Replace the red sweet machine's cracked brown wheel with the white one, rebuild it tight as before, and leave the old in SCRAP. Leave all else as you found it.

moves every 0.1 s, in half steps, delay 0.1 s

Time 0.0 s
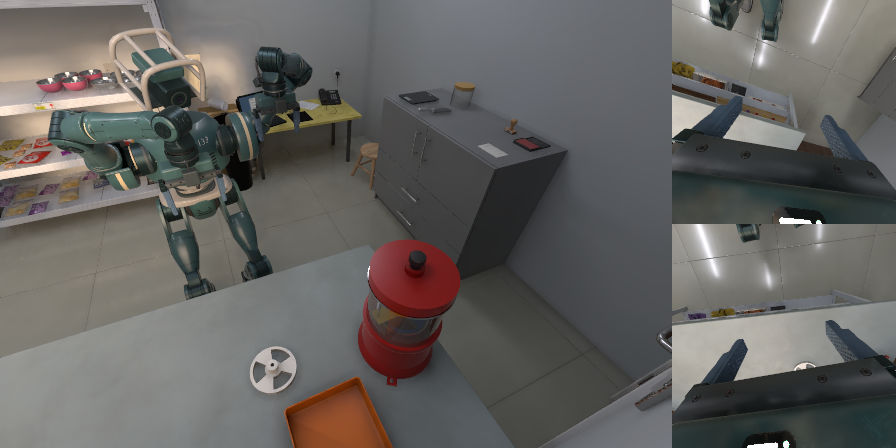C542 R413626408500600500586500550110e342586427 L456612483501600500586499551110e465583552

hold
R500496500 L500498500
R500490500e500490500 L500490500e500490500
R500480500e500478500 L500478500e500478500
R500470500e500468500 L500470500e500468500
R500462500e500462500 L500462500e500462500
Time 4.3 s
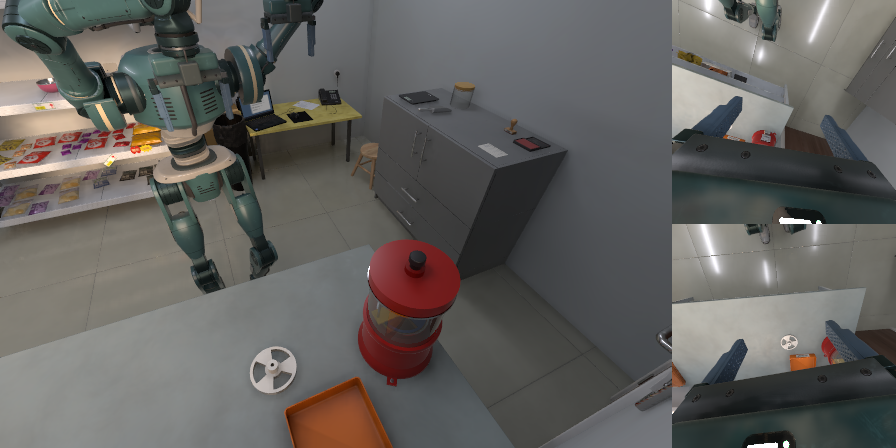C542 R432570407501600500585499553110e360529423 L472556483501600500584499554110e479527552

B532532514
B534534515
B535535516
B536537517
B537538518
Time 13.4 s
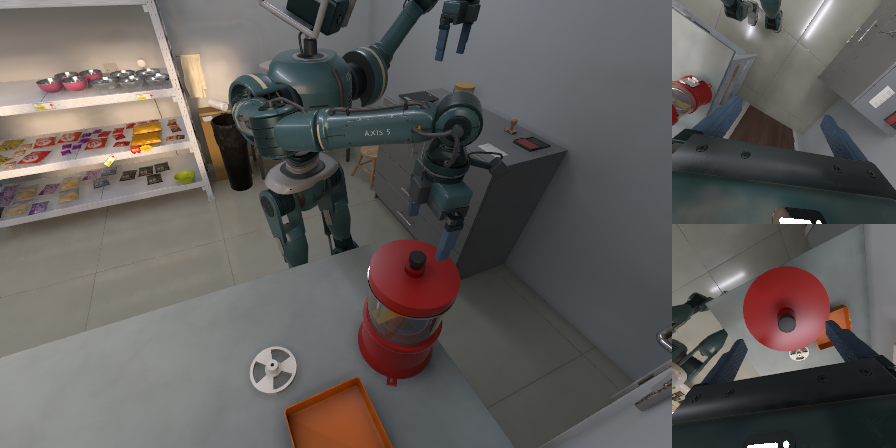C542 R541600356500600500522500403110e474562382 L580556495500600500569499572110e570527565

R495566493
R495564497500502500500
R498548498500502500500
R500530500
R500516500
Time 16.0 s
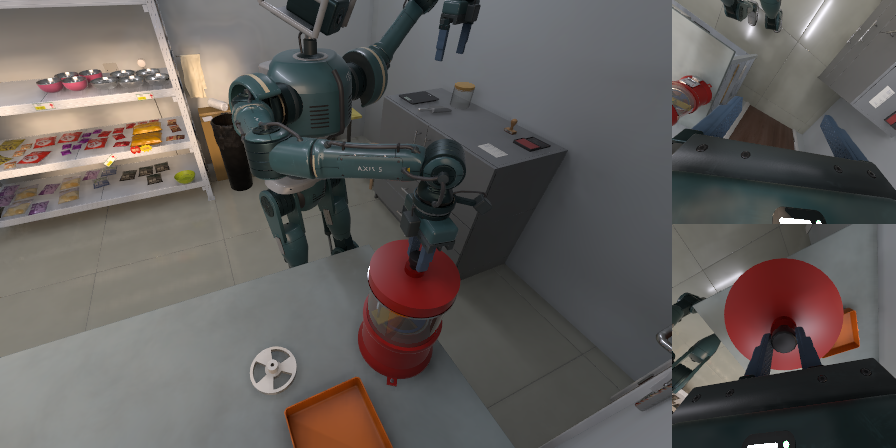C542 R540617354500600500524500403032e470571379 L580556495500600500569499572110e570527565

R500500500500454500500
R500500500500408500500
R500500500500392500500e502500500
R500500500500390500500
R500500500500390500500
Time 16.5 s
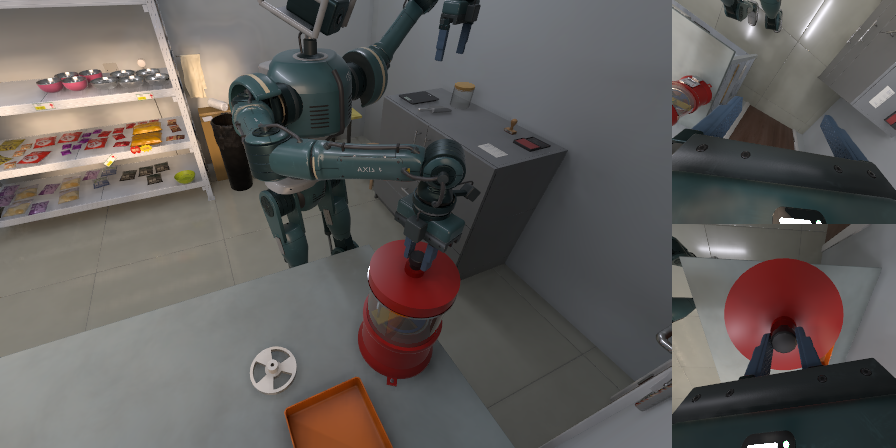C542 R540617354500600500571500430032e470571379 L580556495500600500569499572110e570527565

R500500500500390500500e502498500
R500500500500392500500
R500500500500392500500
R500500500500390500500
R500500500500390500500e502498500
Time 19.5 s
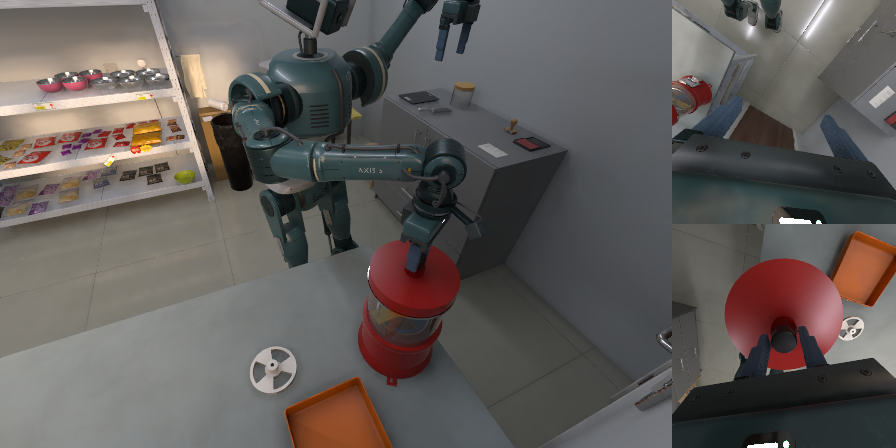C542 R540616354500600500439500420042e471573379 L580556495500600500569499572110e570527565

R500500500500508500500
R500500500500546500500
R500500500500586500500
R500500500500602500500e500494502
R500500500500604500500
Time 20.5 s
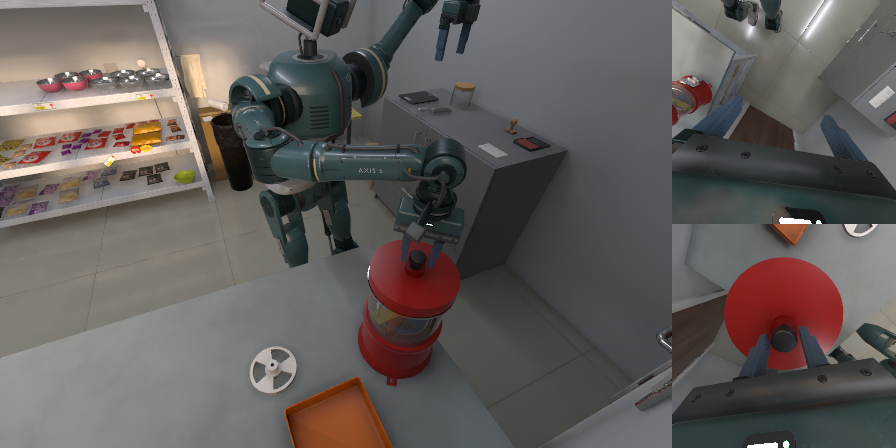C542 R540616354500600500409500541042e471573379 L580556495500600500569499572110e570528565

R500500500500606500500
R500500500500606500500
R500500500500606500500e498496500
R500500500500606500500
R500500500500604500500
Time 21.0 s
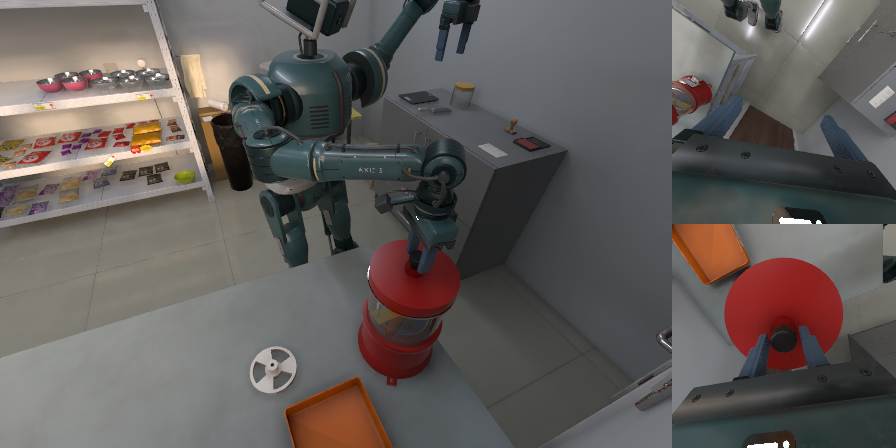C542 R540616354500600500486500599042e471572379 L580556495500600500569499572110e570527565

R500500500500606500500
R500500500500606500500e498496500
R500500500500606500500
R500500500500606500500
R500500500500606500500e498494502
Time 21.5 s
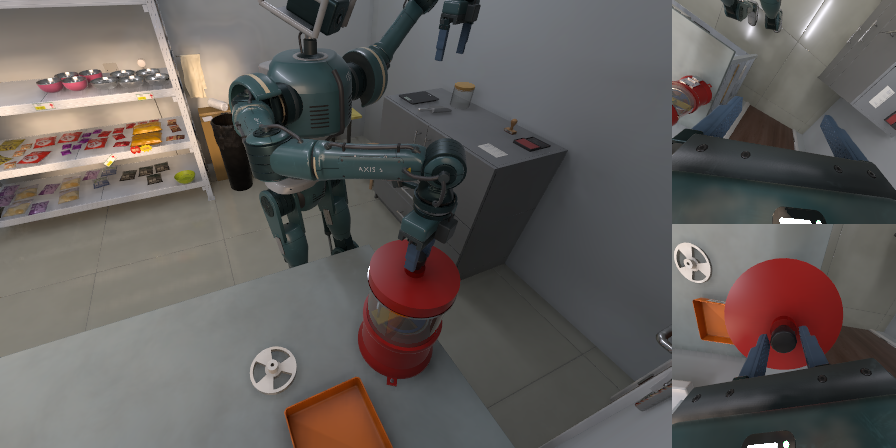C542 R540616354500600500576500565042e471572379 L580556495500600500569499572110e570527565

R500500500500606500500
R500498500500606500500
R500500500500606500500
R500502500500606500500e498494500
R500502500500606500500
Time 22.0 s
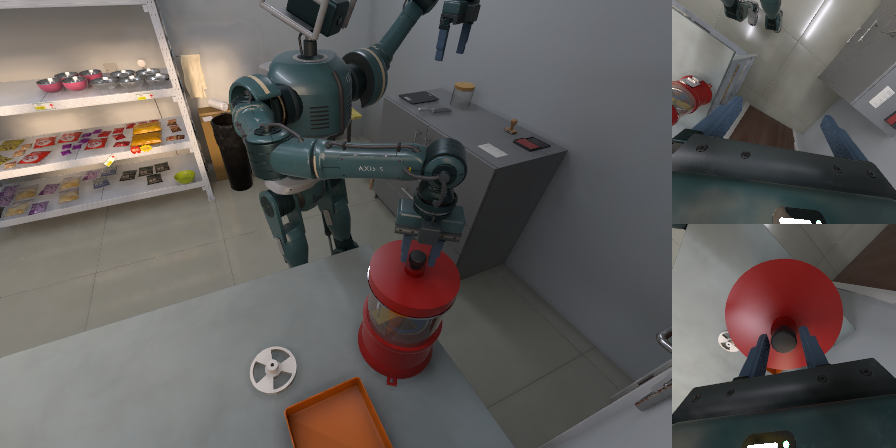C542 R540616354499600500595501470042e471571379 L580556495500600500569499572110e570528565

R500498500500606498500
R500500500500598500500
R500500500500560500500
R500500500500522500500
hold
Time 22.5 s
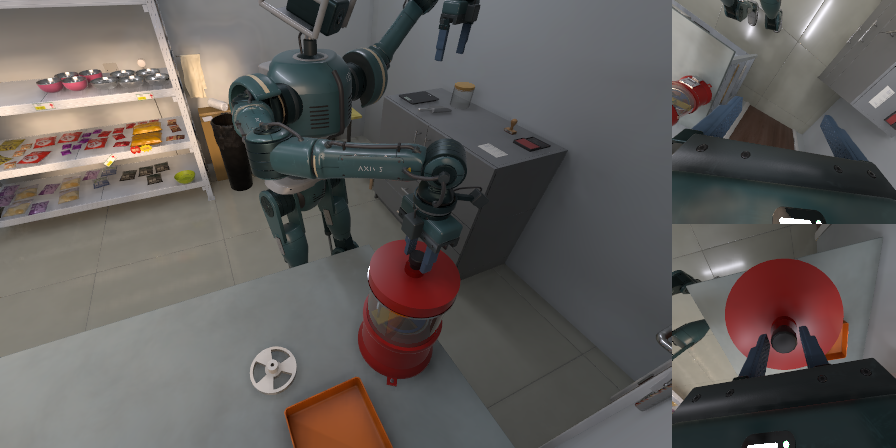C542 R540616354500600500539500408042e471571379 L580556495500600500569499572110e570527565

R500500500500500500460
R500500500500500500460
R500500500500500500460
R500500500500498500467
R500500500500492500500
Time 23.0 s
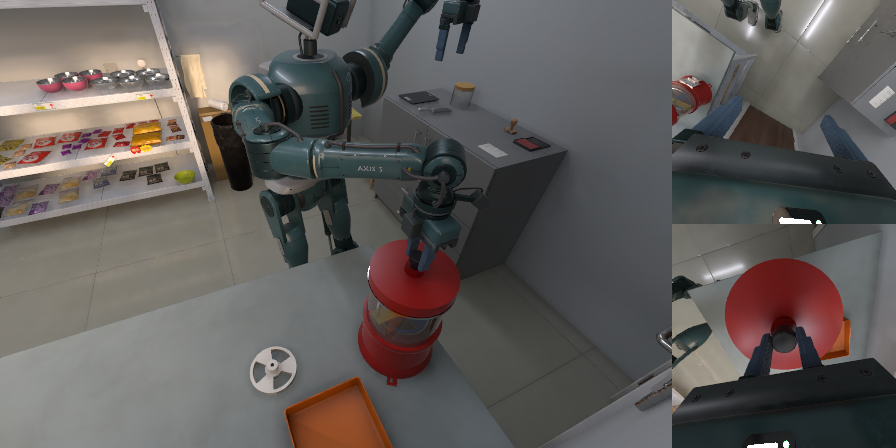C542 R540616354500600500538500407032e470571379 L580556495500600500569499572110e570527565

R500500500500456500500
R500500500500416500500e498496500
R500500500500398500500
R500500500500394500500
R500500500500394500500
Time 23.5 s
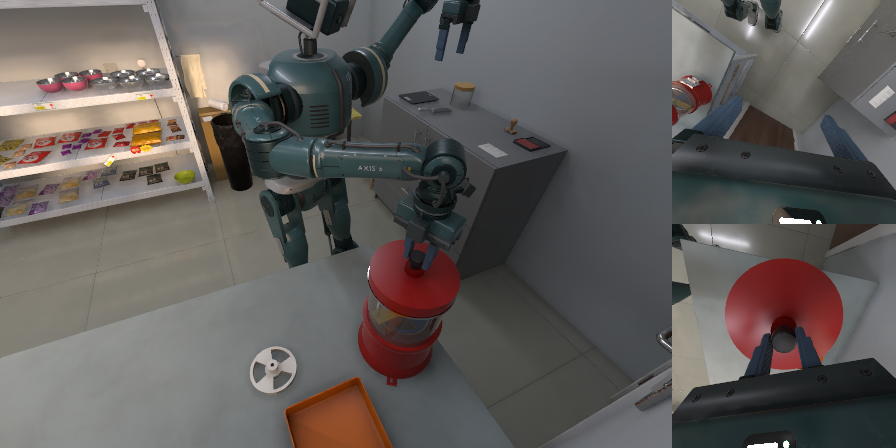C542 R540616354500600500580500439032e470571379 L580556495500600500569499572110e570527565

R500500500500394500500e502500500
R500500500500394500500
R500500500500394500500
R500500500500394500500e500498500
R500500500500394500500
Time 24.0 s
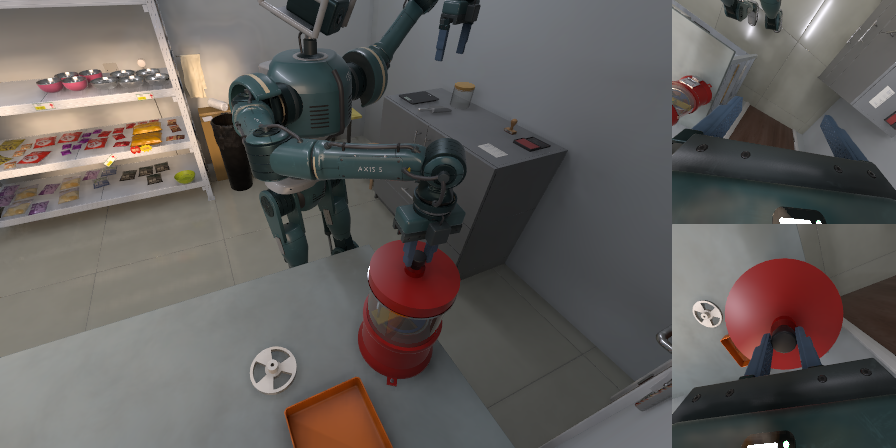C542 R540616354500600500594500535032e471572379 L580556495500600500569499572110e570527565

R500500500500394500500
R500500500500396500500
R500500500500394500500e500498500
R500500500500394500500
R500500500500394500500
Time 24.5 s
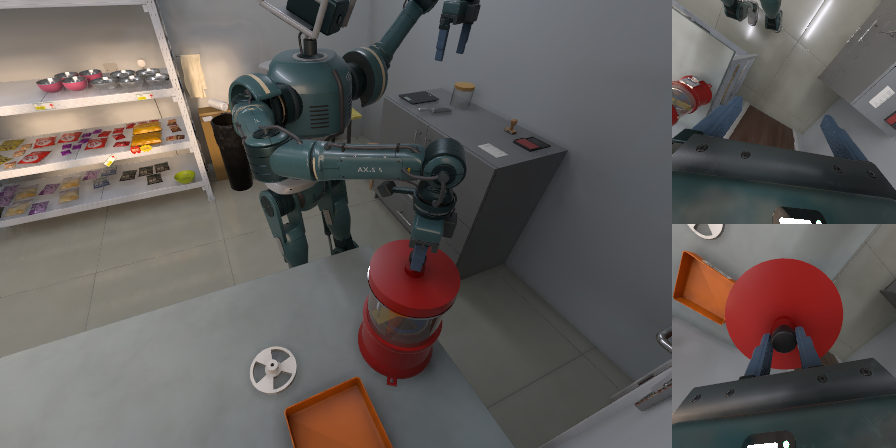C542 R540616354500600500521500598032e470572379 L580556495500600500569499572110e570527565

R500500500500394500500
R500500500500394500500e500498500
R500500500500394500500
R500500500500394500500
R500500500500394500500
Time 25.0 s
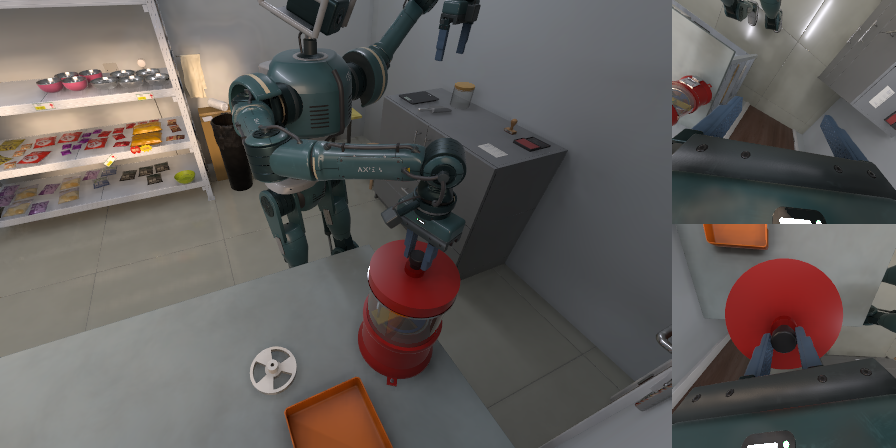C542 R540616354500600500428500570032e470572379 L580556495500600500569499572110e570527565

R500500502500394500500e500498500
R500500502500396500500
R500500500500394500500
R500500500500394500500
R500500500500394500500e502498500
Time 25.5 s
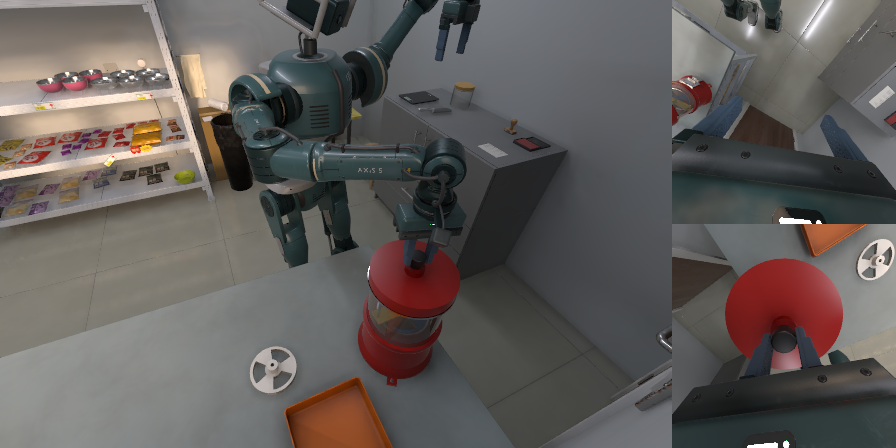C542 R540616354500600500403500477032e471573379 L580556495500600500569499572110e570527565

R500500500500402500500
R500500500500438500500
R500500500500478500500
hold
hold
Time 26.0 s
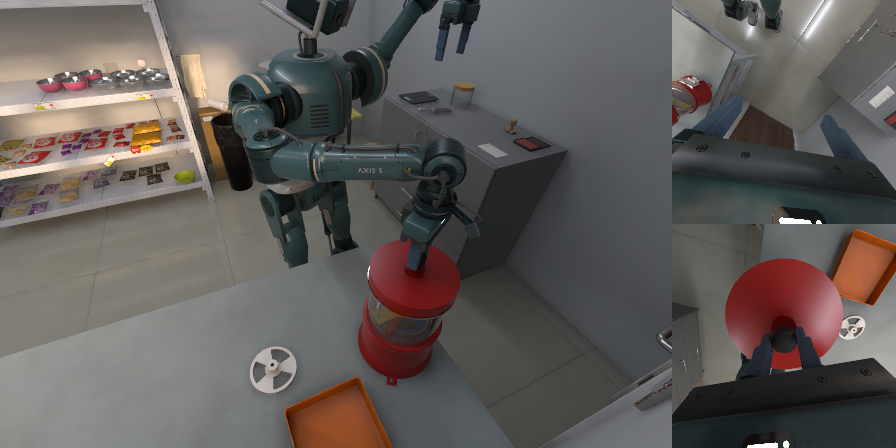C542 R540616354500600500438500421032e471573379 L580556495500600500569499572110e570527565

R500500500500500500510
hold
hold
hold
R500500500500524500500
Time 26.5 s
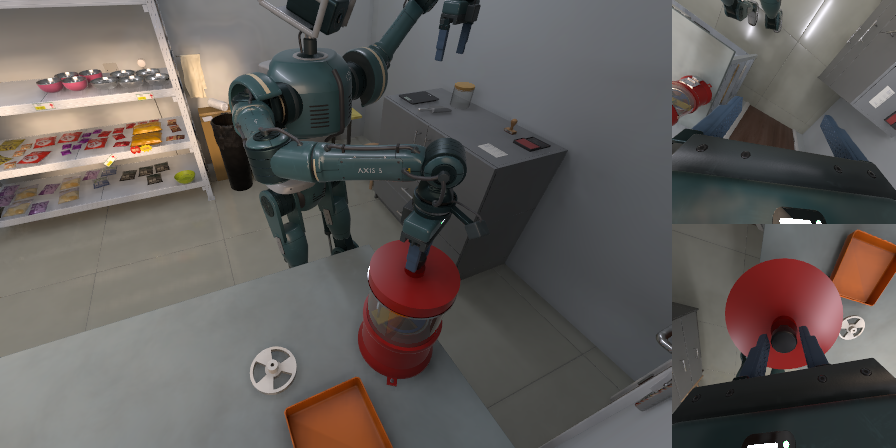C542 R540616354500600500438500421042e471573379 L580556495500600500569499572110e570527565

R500500500500566500500
R500500500500596500500e498496500
R500500500500604500500
R500500500500606500500
R500502500500606500500e500498500
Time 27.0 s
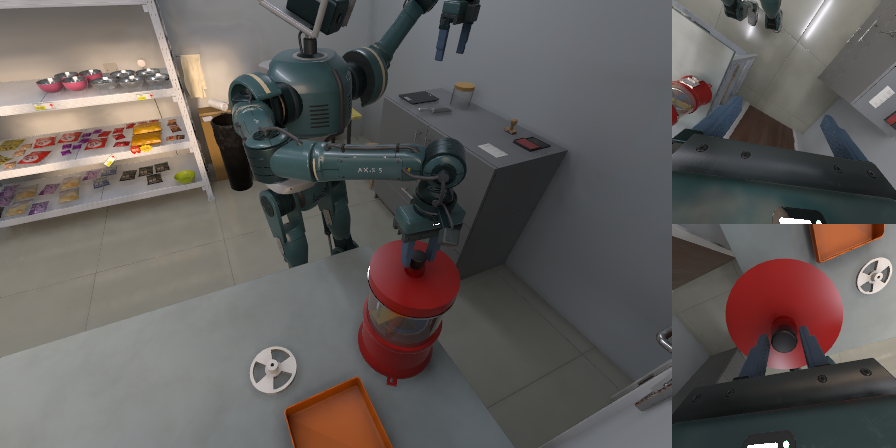C542 R540616354500600500402500483042e471573379 L580556495500600500569499572110e570527565

R500500500500606500500
R500498500500606500500
R500500500500606500500e500494502
R500502500500604500500
R500500500500606500500
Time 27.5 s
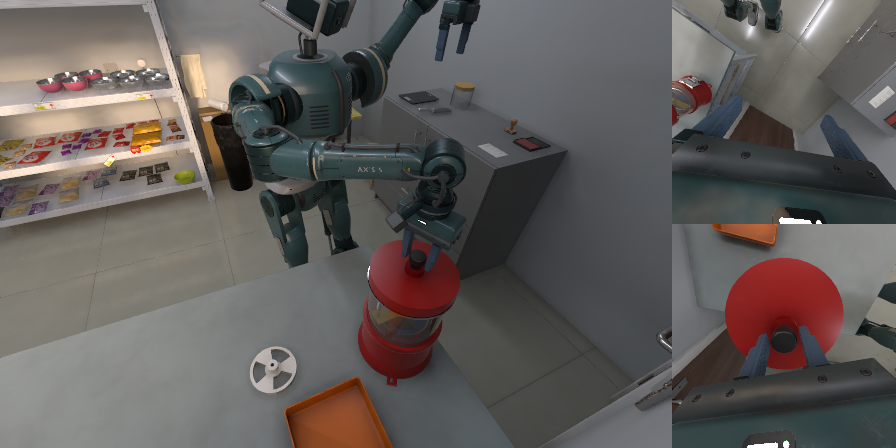C542 R540616354500600500433500574042e470572379 L580556495500600500569499572110e570527565

R500498502500606500500
R500500500500606500500e500496500
R500500500500606500500
R500500500500606500500
R500500500502604500500
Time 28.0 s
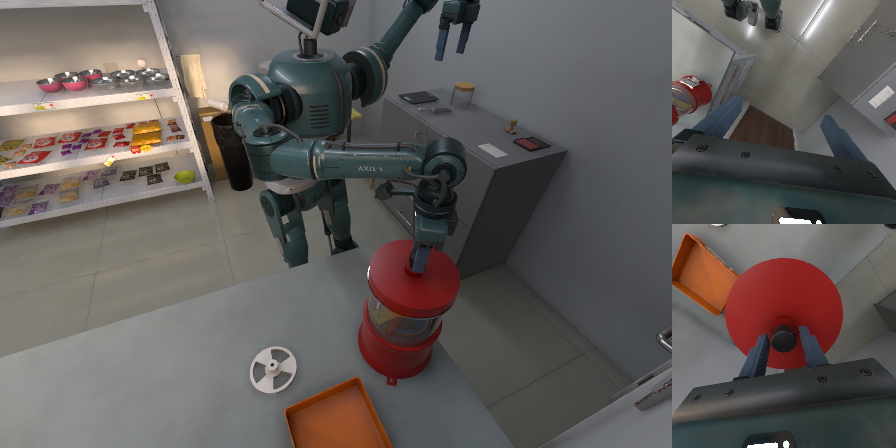C542 R540616354500600500527501596042e471572379 L580556495500600500569499572110e570527565

R500500500500606500500e498492502
R498500500500606500500
R500498500500604500500
R500500500500604500500
R500502500500606500500
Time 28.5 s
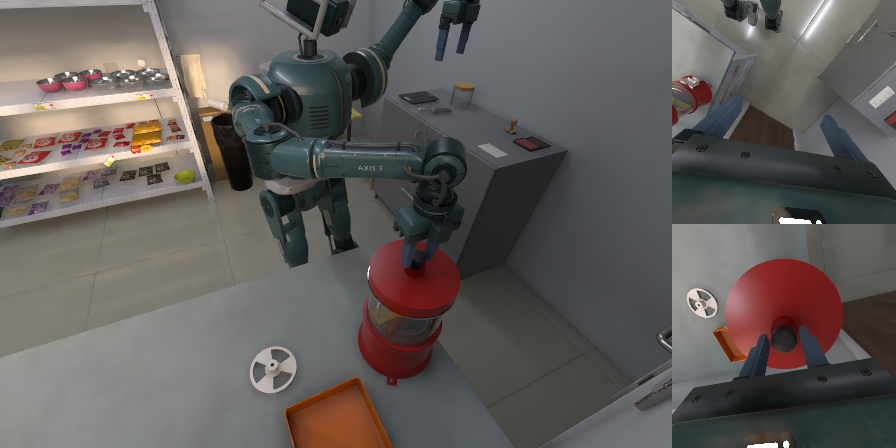C542 R540616354499600500596500529042e471571379 L580556495500600500569499572110e570528565

R500502500500606500500e496494501
R500500500500606500500
R500498500500606498500
R500500500500606500500
R500500500500606500500
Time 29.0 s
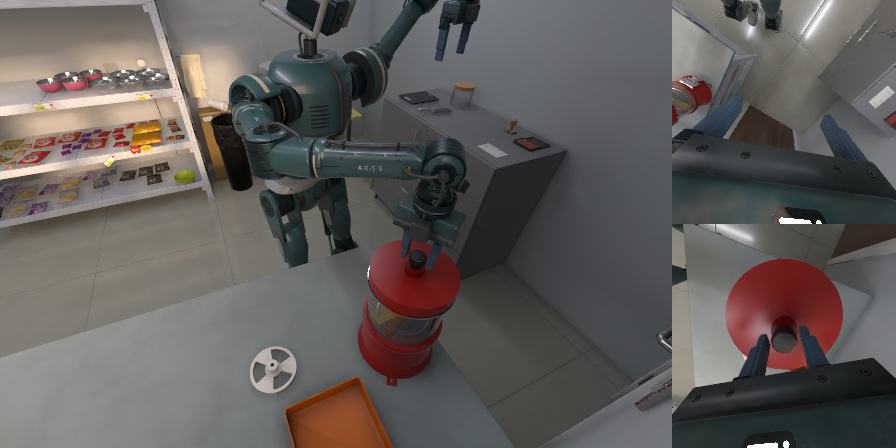C542 R540616354500600500576500435042e470571379 L580556495500600500569499572110e570527565

R500500500500582500500e498494500
R500500500500540500500
R500500500
hold
R500500500500500500460
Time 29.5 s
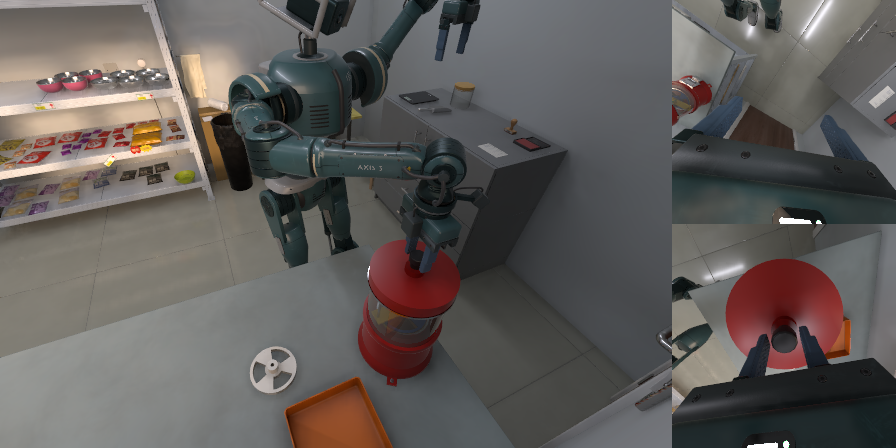C542 R540616354500600500537500407042e470570379 L580556495500600500569499572110e570527565

R500500500500500500460
R500500500500500500460
hold
hold
hold
R500500500500474500500
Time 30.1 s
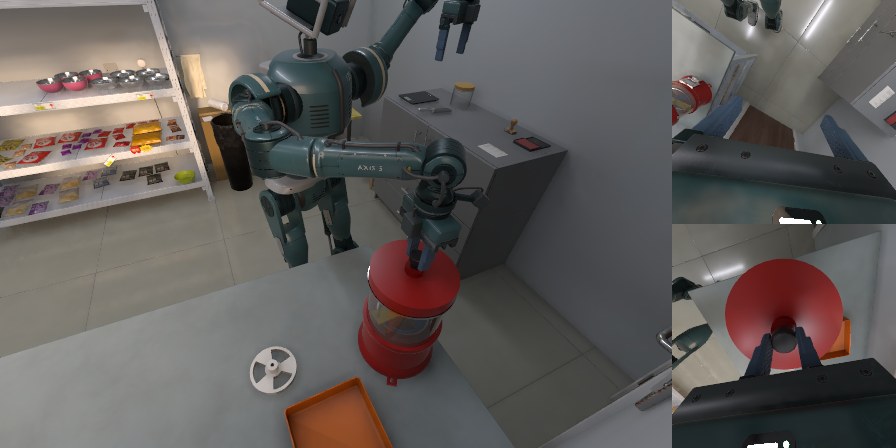C542 R540616354500600500537500407032e470570379 L580556495500600500569499572110e570527565

R500500500500432500500
R500500500500404500500
R500500500500396500500
R500500500500394500500e502498500
R500500500500394500500
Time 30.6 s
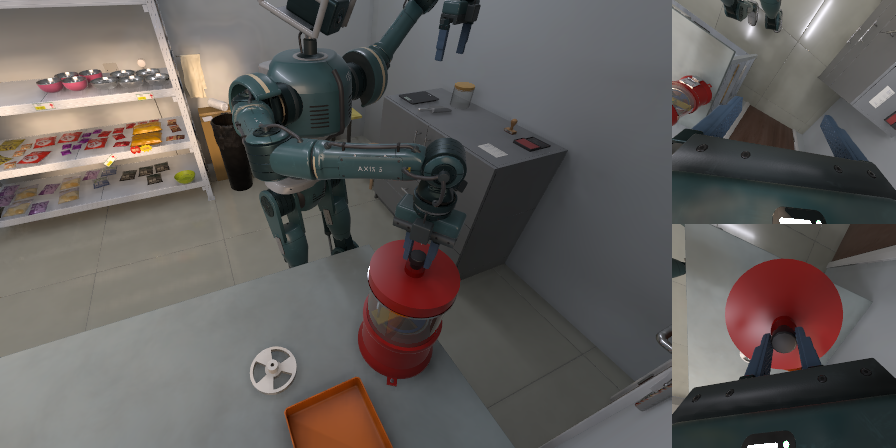C542 R540616354500600500590500456032e470572379 L580556495500600500569499572110e570527565

R500500500500394500500
R500500500500394500500
R500500500500394500500e500498500
R500500500500392500500
R500500500500392500500
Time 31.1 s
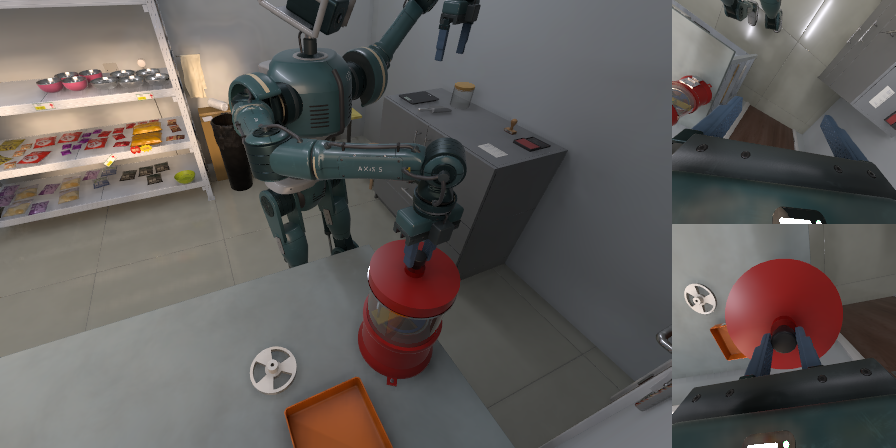C542 R540616354500600500585500552032e470572379 L580556495500600500569499572110e570527565

R500500500500394500500
R500500500500394500500e500494502
R500500500500394500500
R500500500500394500500
R500500500500394500500
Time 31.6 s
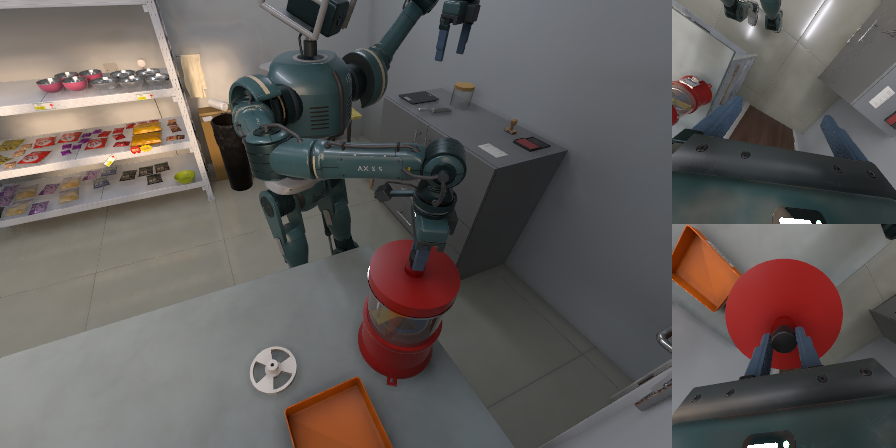C542 R540616354500600500501500600032e470572379 L580556495500600500569500572110e570528565

R500500500500394500500
R500500502500394500500e500494500
R500500502500392500500
R500500502500392500500
R500500502500394500500
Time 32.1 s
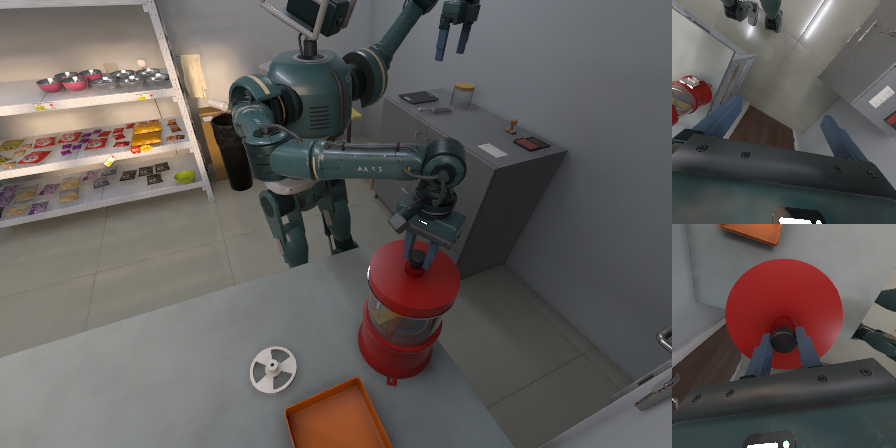C542 R540616354500600500416500554032e470572379 L580556495500600500569499572110e570528565

R500500502500394500500
R500500502500394500500e500496500
R500500502500394500500
R500500502500394500500
R500500502500394500500
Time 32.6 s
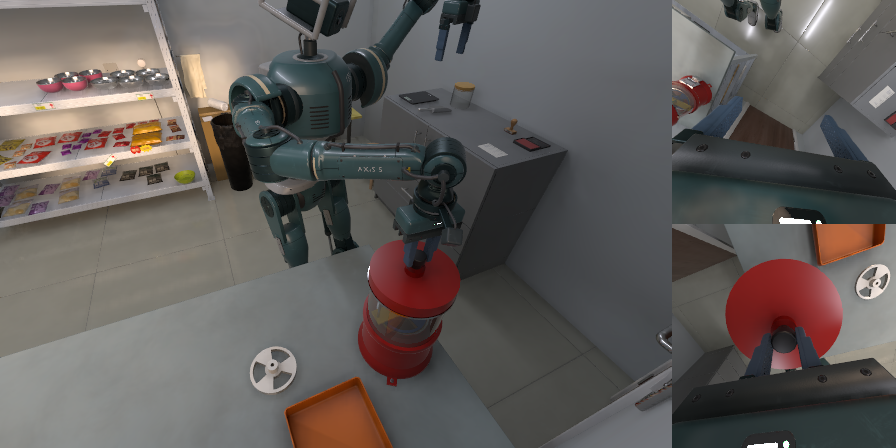C542 R540616354500600500409500458032e471572379 L580556495500600500569499572110e570528565

R500500502500418500500
R500500502500460500500
hold
hold
R500500502500500500511
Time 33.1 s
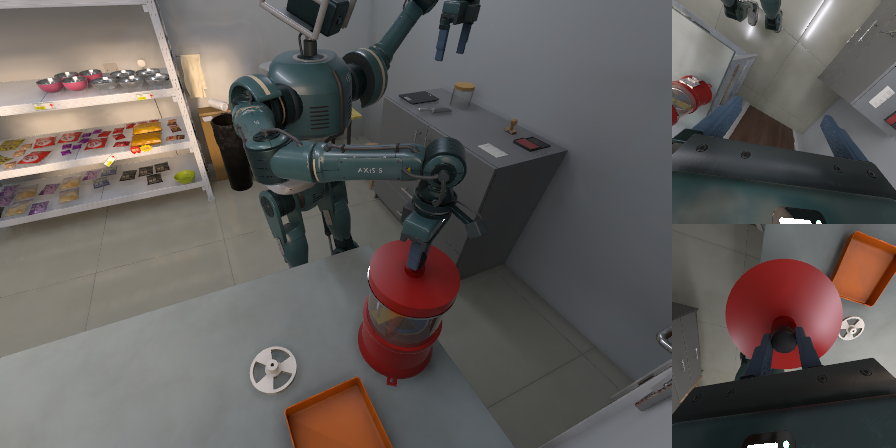C542 R540616354500600500439500421032e471573379 L580556495500600500569499572110e570528565

hold
hold
hold
R500500498500508500500
R500500498500546500500e500492500
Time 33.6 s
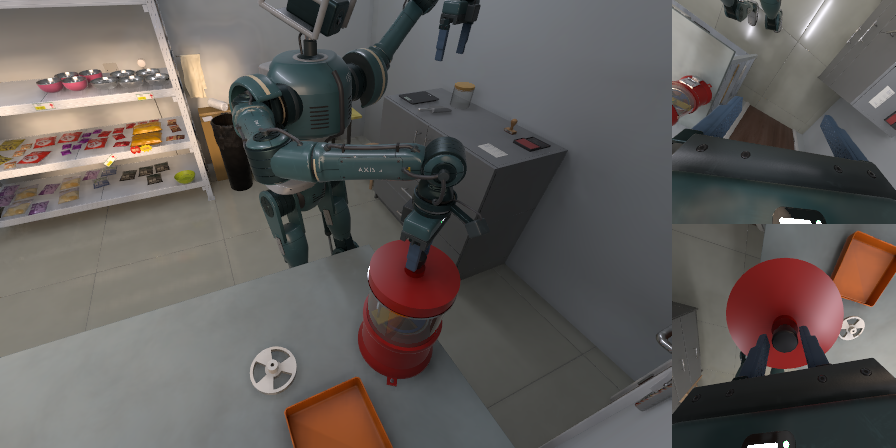C542 R540616354500600500438500421043e471573379 L580556495500600500569499572110e570528565

R500500500500586500500
R500500500500602500500
R498502500500606500500
R500500500500606500500e502498500
R500500500500604500500
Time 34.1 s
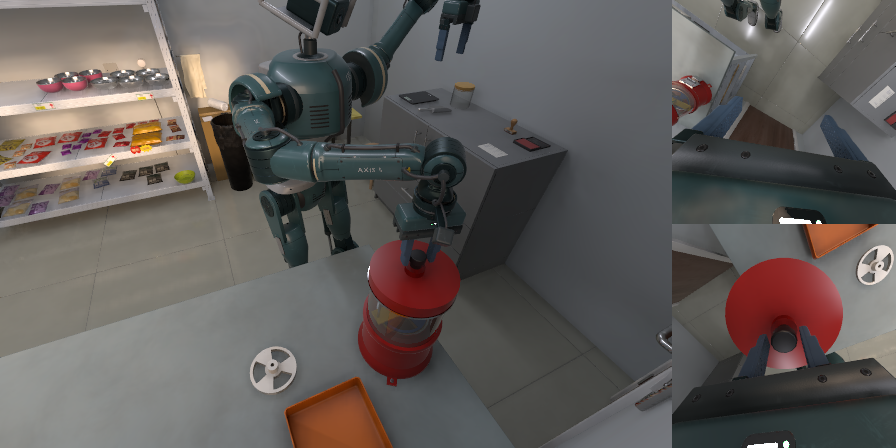C542 R540616354500600500400500493043e471573379 L580556495500600500569499572110e570527565

R500498500500606500500e500492502
R500500500500606500500
R500498500500606500500
R500500500500606500500
R500500500500606500500e500496500
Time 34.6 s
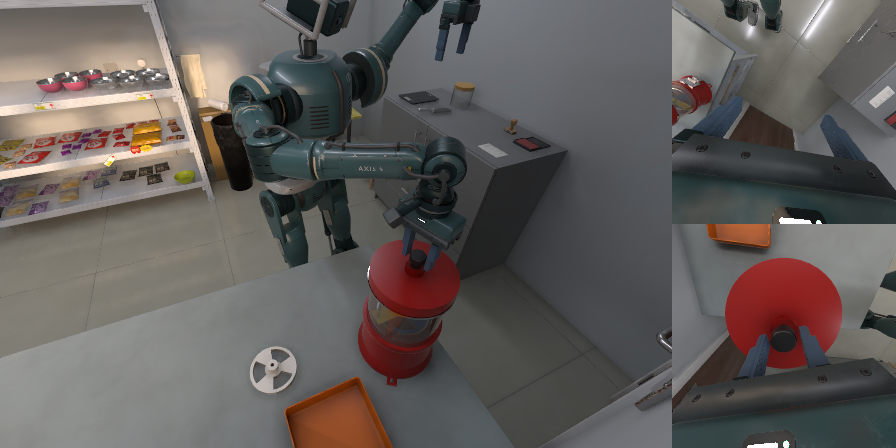C542 R540616354500600500440500580043e471572379 L580556495500600500569499572110e570528565

R500500500500606500500
R500500500500606500500
R500502500500606500500
R500500500500606500500e498496500
R500500500500606500500
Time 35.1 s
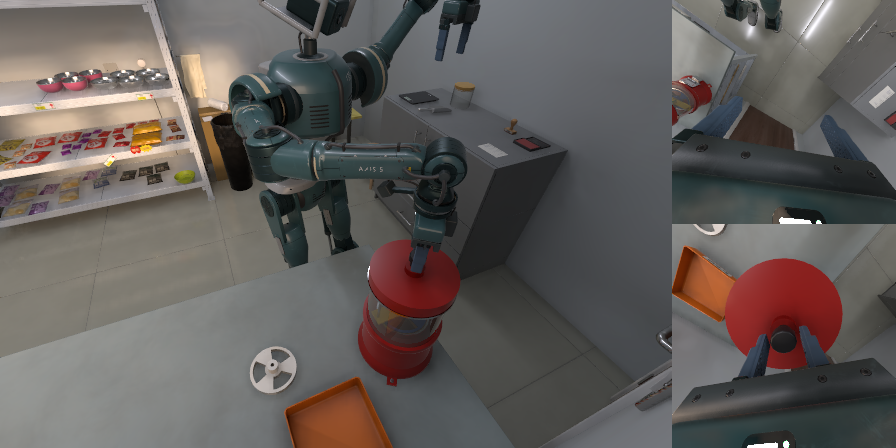C542 R540616354500600500536500593043e471572379 L580556495500600500569499572110e570527565

R500500498500604500500
R500500500500606500500e498494502
R500500500500606500500
R500498500500606498500
R500500500500606498500
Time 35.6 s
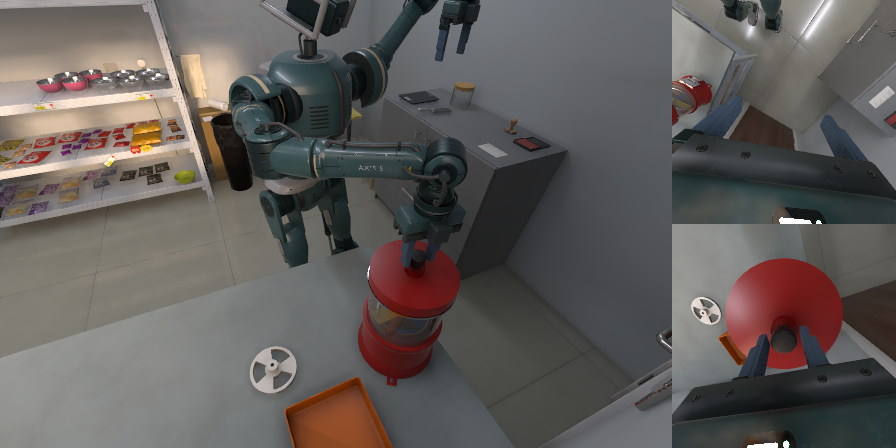C542 R540616354500600500598500520043e471571379 L580556495500600500569499572110e570528565

R500502500500606500500
R500500500500606500500e500494500
R500500500500606500500
R500500500500606500500
R500500500500598500500
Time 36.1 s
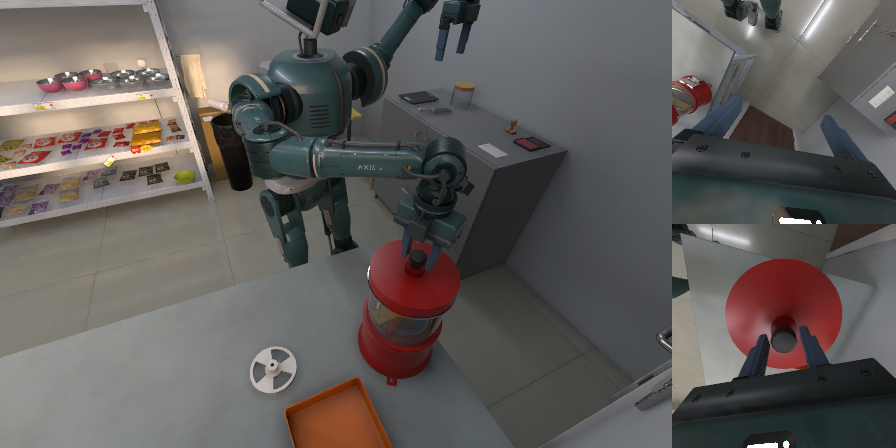C542 R540616354500600500569500428043e470571379 L580556495500600500569499572110e570527565

R500500500500562500500e498496500
hold
hold
R500500500500500500460
R500500500500500500460
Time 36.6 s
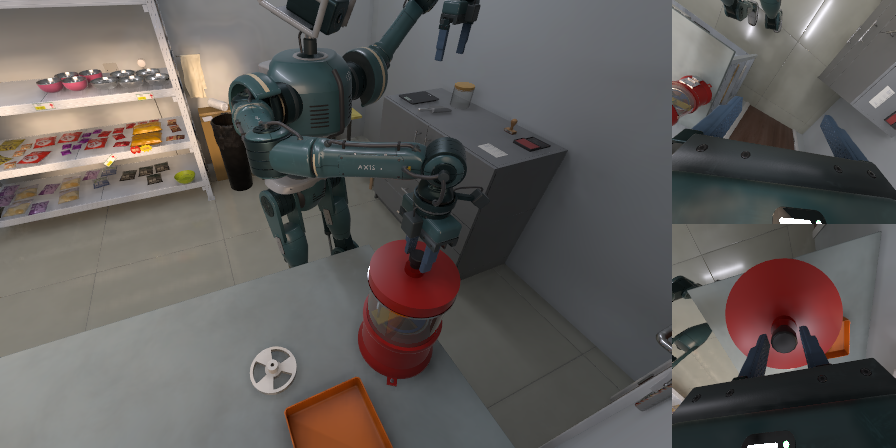C542 R540616354500600500538500407043e470570379 L580556495500600500569499572110e570527565

R500500500500500500461
hold
R500500500500492500500
R500500500500454500500
R500500500500416500500
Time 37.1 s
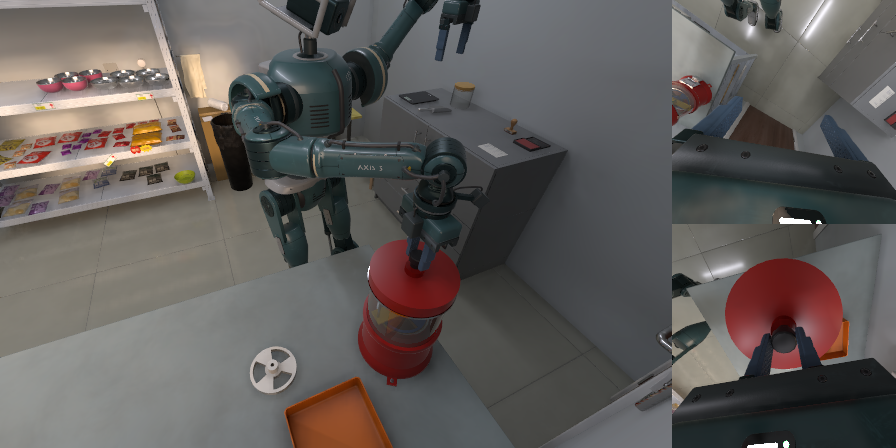C542 R540616354500600500544500410032e470570379 L580556495500600500569499572110e570527565

R500500500500398500500e500500500
R500500500500394500500
R500500500500394500500
R500500500500394500500e500498500
R500500500500394500500
